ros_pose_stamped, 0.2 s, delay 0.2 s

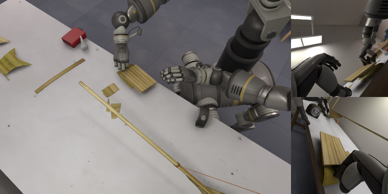R 579 32 766, 2 22 -98, 9 97 22, 0, tips 18 37 67, 16 32 101, 5 37 62, -9 33 56, -19 33 50. L 422 128 808, 89 -3 -46, -46 -1 -89, 60, tips 13 -3 104, 18 -76 105, 3 -76 105, -11 -76 102, -23 -77 91. Camera 578 566 1466, -8 -48 -87, -99 14 1
right_pose: {position: {x: 0.5790, y: 0.0323, z: 0.7657}, orientation: {x: 0.046, y: 0.993, z: 0.111, w: 0.007}}
right_gripper: {position: 0.0000}
right_thumb: {thumb_x: 0.0179, thumb_y: 0.0368, thumb_z: 0.0674}
right_index: {index_x: 0.0160, index_y: 0.0321, index_z: 0.1006}
right_middle: {middle_x: 0.0053, middle_y: 0.0370, middle_z: 0.0621}
right_ring: {ring_x: -0.0086, ring_y: 0.0334, ring_z: 0.0560}
right_little: {little_x: -0.0186, little_y: 0.0328, little_z: 0.0499}
left_pose: {position: {x: 0.4218, y: 0.1277, z: 0.8083}, orientation: {x: -0.603, y: 0.606, z: -0.378, w: 0.354}}
left_gripper: {position: 0.0603}
left_thumb: {thumb_x: 0.0127, thumb_y: -0.0029, thumb_z: 0.1043}
left_index: {index_x: 0.0180, index_y: -0.0758, index_z: 0.1053}
left_middle: {middle_x: 0.0034, middle_y: -0.0759, middle_z: 0.1053}
left_ring: {ring_x: -0.0110, ring_y: -0.0762, ring_z: 0.1019}
left_little: {little_x: -0.0232, little_y: -0.0774, little_z: 0.0909}

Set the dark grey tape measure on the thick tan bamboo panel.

right_pose: {position: {x: 0.5763, y: 0.0259, z: 0.7476}, orientation: {x: 0.046, y: 0.994, z: 0.103, w: 0.003}}
right_thumb: {thumb_x: 0.0173, thumb_y: 0.0369, thumb_z: 0.0671}
right_index: {index_x: 0.0150, index_y: 0.0332, index_z: 0.1013}
right_middle: {middle_x: 0.0053, middle_y: 0.0370, middle_z: 0.0620}
right_ring: {ring_x: -0.0087, ring_y: 0.0339, ring_z: 0.0567}
right_little: {little_x: -0.0186, little_y: 0.0328, little_z: 0.0498}
left_pose: {position: {x: 0.3877, y: 0.1612, z: 0.8365}, orientation: {x: -0.614, y: 0.683, z: -0.296, w: 0.264}}
left_gripper: {position: 0.0661}
left_thumb: {thumb_x: 0.0128, thumb_y: 0.0001, thumb_z: 0.1042}
left_index: {index_x: 0.0180, index_y: -0.0789, index_z: 0.1052}
left_middle: {middle_x: 0.0035, middle_y: -0.0784, middle_z: 0.1053}
left_ring: {ring_x: -0.0110, ring_y: -0.0794, ring_z: 0.1018}
left_little: {little_x: -0.0232, little_y: -0.0802, little_z: 0.0895}
